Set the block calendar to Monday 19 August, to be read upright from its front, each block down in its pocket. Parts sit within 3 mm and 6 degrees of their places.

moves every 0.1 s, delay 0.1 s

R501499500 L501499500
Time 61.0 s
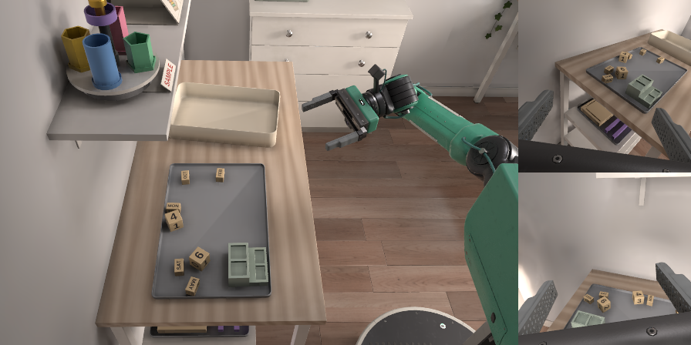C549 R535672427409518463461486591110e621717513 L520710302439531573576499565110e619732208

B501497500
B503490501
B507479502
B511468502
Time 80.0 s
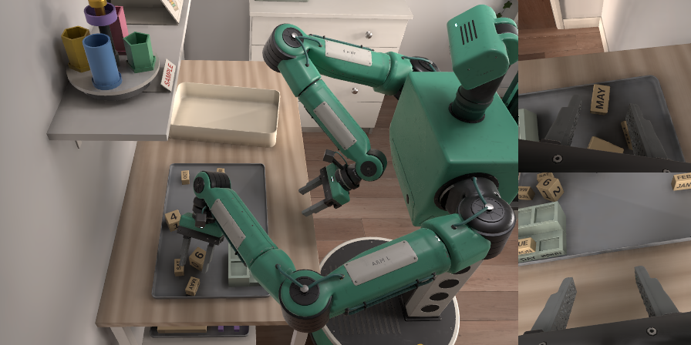C549 R537744430428570497495500600066e522661492 L465755384481576438404500528050e528707342

hold
hold
hold
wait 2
L501499500
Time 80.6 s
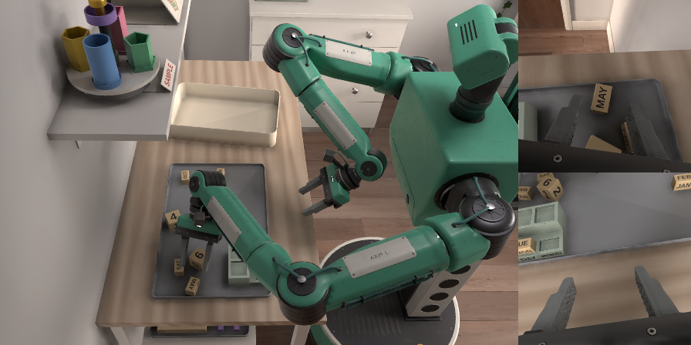C549 R537744430428570497495500600066e522661492 L465755384485575436403500523050e527705344

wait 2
L501499500
hold
L501501499500501500500
L501508495500502500500e501498496
L500517490500503500500e502494492
L499522487500503500500e502494492
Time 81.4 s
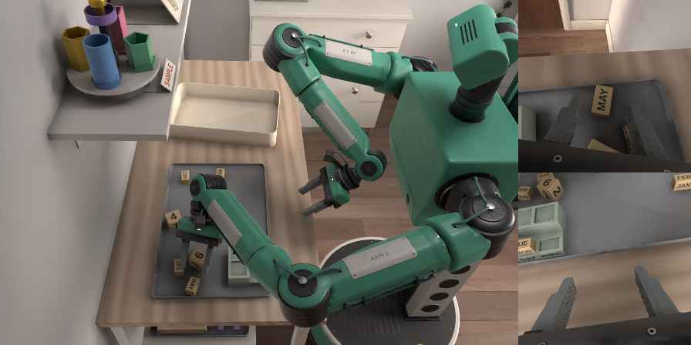C549 R537744430428570497495500600066e522661492 L465758382484575436403500525050e528705342

L499523488500502500500e501495495
L498517491
L499510495
L500505498
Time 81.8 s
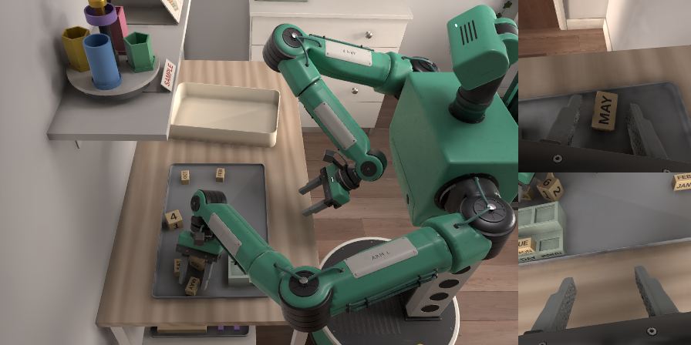C549 R537744430428570497495500600066e522661492 L464767378482575437404500527050e528703340

hold
hold
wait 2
L501498501500500500460
L501498500500500500460
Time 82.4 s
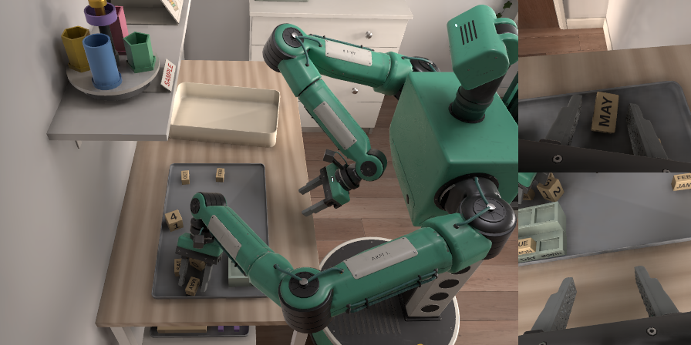C549 R537744430428570497495500600066e522661492 L464768377482575437404500527050e529703340

L501499500500500500463
hold
R500499500 L501498501
R494500501500498501500 L501494501
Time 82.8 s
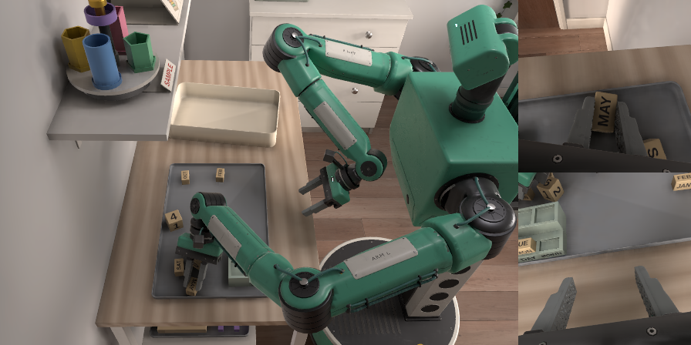C549 R537744430428570497495500600066e522661492 L464767377482575437404500527023e529703340

R485501502500497501500 L501487500
R471504503500496502500 L502476500e498485500
R458505503499494502500 L502468501e497473501
R451506504499493502500e503498535 L501467501500502500500e499473499
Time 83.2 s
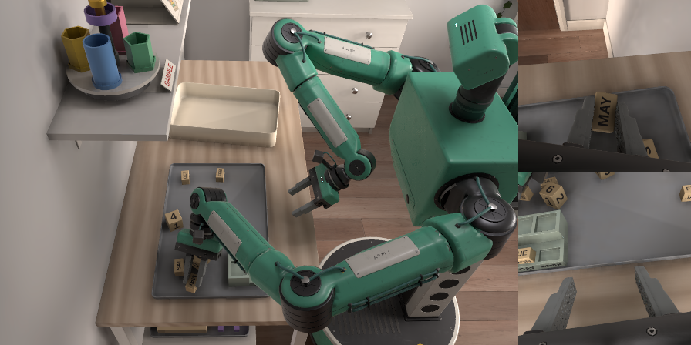C549 R527745430427568493490499599066e522661497 L464761377482575437404500528023e529700339

R448506505499494503500e503500533 L500471501500505500500e501486495
R447507505500494503500e503502528 L500481501500511500500e503494490
R447507504500494503500e502506526 L501491501499516500500
R447506504499493503500e502507523 L502496503499519500500
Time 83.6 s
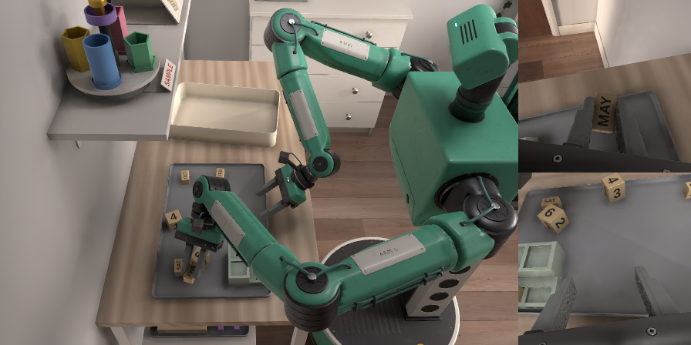C549 R505749430426566486481500598066e522660510 L464751377475576439408500539023e529692336

R447506504499493502500e502508519 L502497503500519500500
R447507504499494502500e501508515 L504498504500519500500
R448507504499494502500e500510512 L506499504500519500500
R448506503499494503500 L506498505500519500500
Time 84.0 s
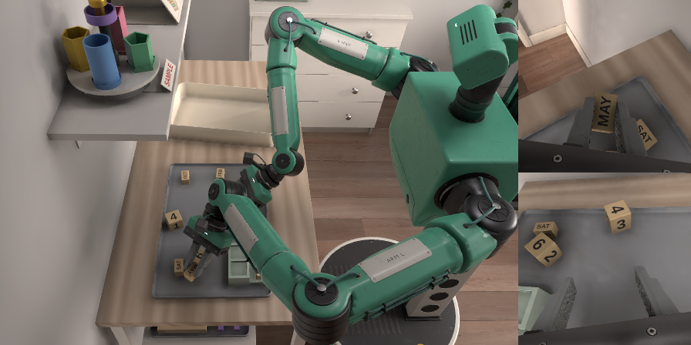C549 R482752431426563478472500596066e523663518 L465750379459575448422501563023e533690329

R448506504499494503500e497526513 L507498506500519500500
R450507504500494503500 L509498506500519500500
R454506504499494502500e497525507 L510498506500519500500
R466503502499494502500e498524507 L512498506500519500500
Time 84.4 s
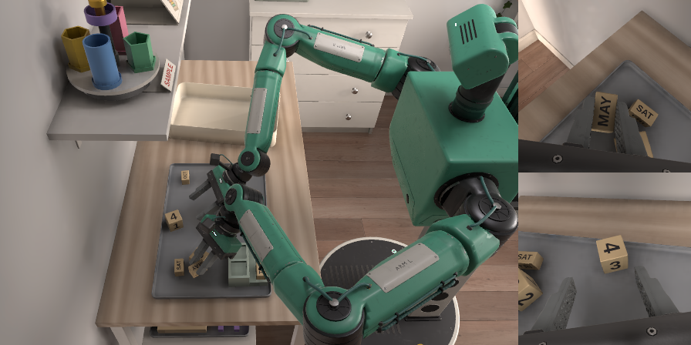C549 R459756431426560471463500593066e522671523 L468750381446575462443501582023e537688321

R479502501499496502500e499519506 L513498507500519500500
R491500500 L514498508500519500500
R498499500 L515497508500519500500
R501499500500499500500 L515498508500519500500
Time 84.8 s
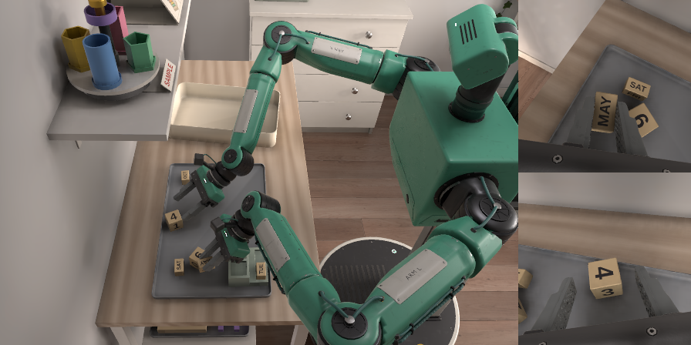C549 R451757431426559467459500591066e521678525 L473749385438575479469501595023e542687314

L515498508500519500500
L515498508500519500500
L516497508501519500500e514498485
L516497508500519500500e514497485
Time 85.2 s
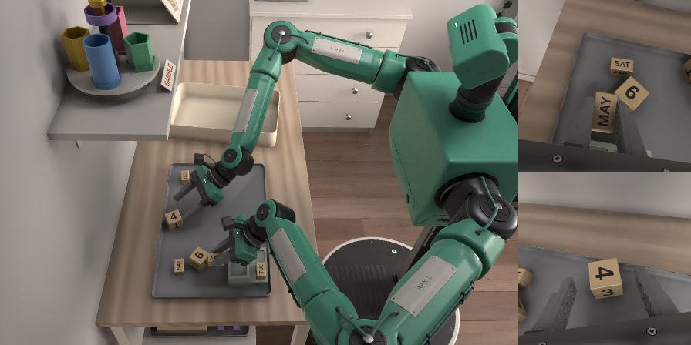C549 R451757431427559466458500591066e521678525 L479749388434575497496500600023e549687306

L517498508500519499500e514496485
L517498508500519499500e514496485
L516497508500519500500
L517498508500519500500
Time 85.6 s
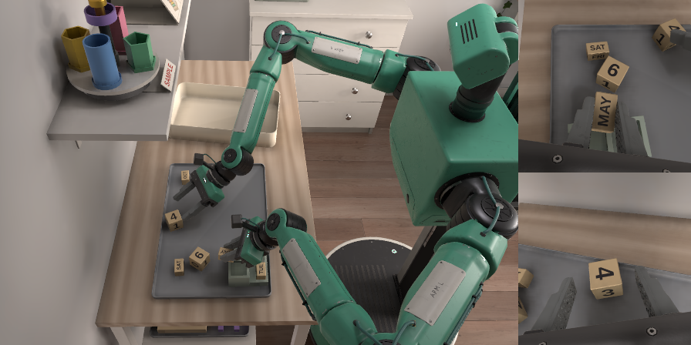C549 R451757431427559466458500591066e521677525 L486748391436576516524500597023e555685300

L517498508500519500500
L517498508500519500500
L518498508500520500500e511495492
L518498507500520500500e511492492
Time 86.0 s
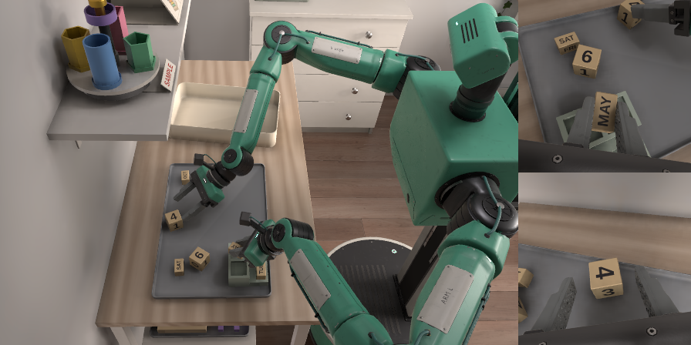C549 R451757431427559466458500591066e521678525 L493748395443575533551500586023e561684295

L517497507500519500500e508491495
L515497507500519500500
L515498507500519500500
L514499506500519500500
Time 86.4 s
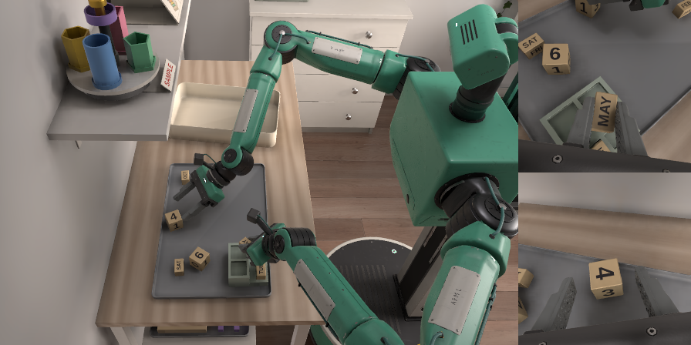C549 R451757431427559466458500591066e521677525 L499747398455575548573500568023e566680292

L513498505500519500500
L513498505500519500500
L512499505499520500500
L511499504499520500500
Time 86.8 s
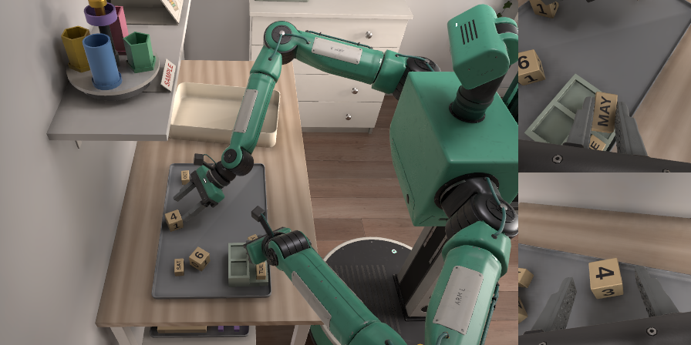C549 R451757431427559466458500591066e521678525 L504747400470575559589500546023e568679291

L510499504500519500500
L509499503500519500500
L508501502500519500500
L506507502500516500500
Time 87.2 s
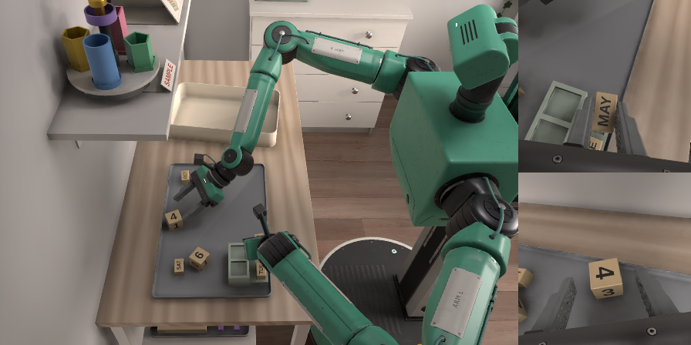C549 R451757431427559466458500591066e521678525 L508746401488575565598500519023e567682292

L504514501500511500500
L502522501e492510506
L502526501499502501500e492508506
L501522501
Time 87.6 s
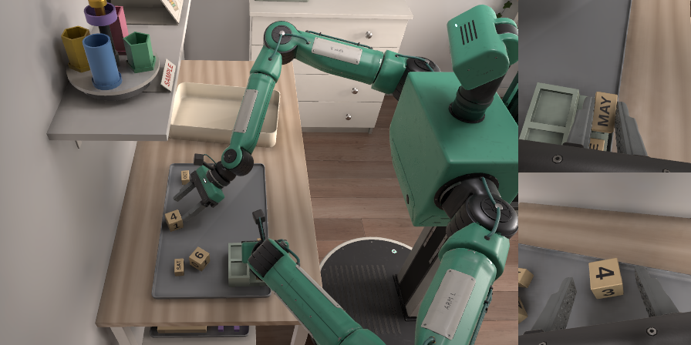C549 R451757431427559466458500591066e521678525 L509754401497575566600499505023e564686293

L501514500
L501507500
hold
hold
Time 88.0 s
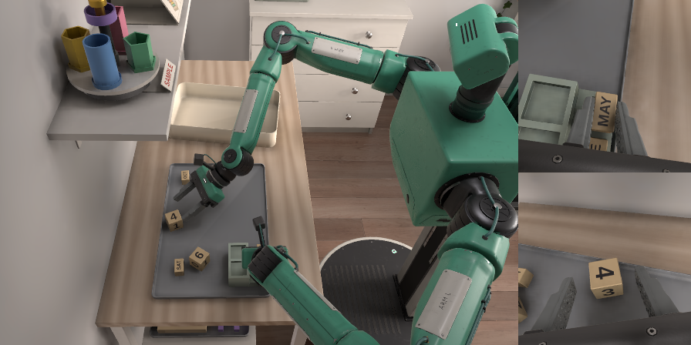C549 R451757431427559466458500591066e521678525 L509759401497575566600500505023e563689294

hold
L500501501500500499500
L498504502
L498505502501501499500
L500505501
L501505500500500500500
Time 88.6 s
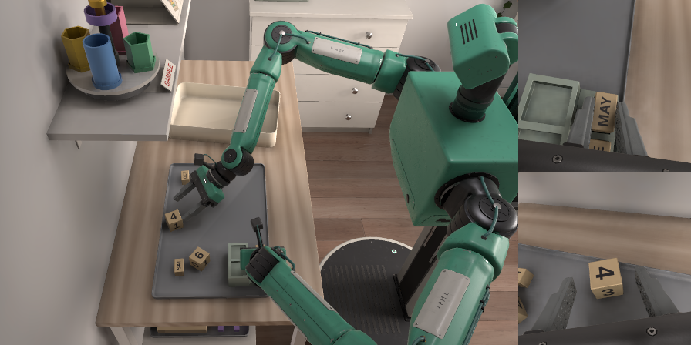C549 R451757431427559466458500591066e521678525 L508761402498575566600499504023e562690294

L501505500
L501503501
L501501501
hold
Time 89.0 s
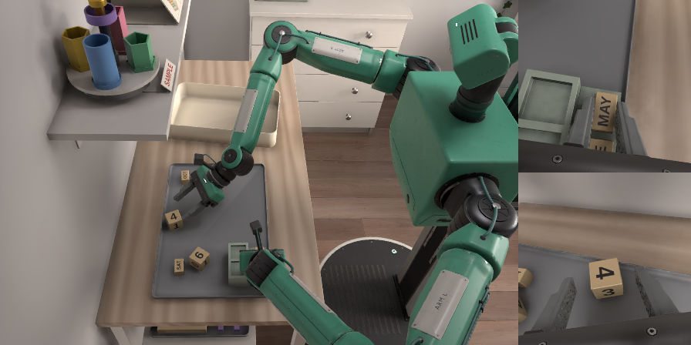C549 R451757431427559466458500591066e521678525 L508763401498575566600499504023e562691295

hold
L501500501500500500510
L501500501500500500506
L501500501
hold
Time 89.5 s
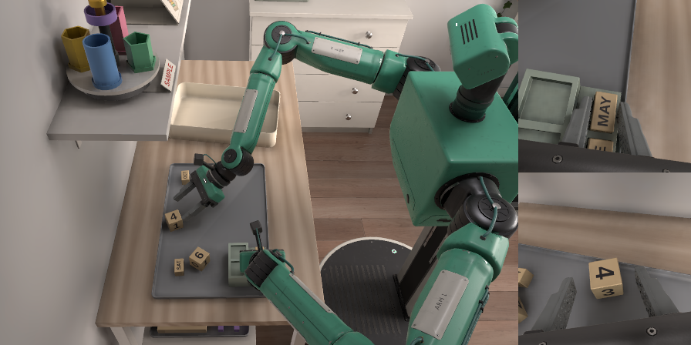C549 R451757431427559466458500591066e521678525 L508763401498575566600499504029e562691295

hold
hold
L501490496
L501481491
L501474488
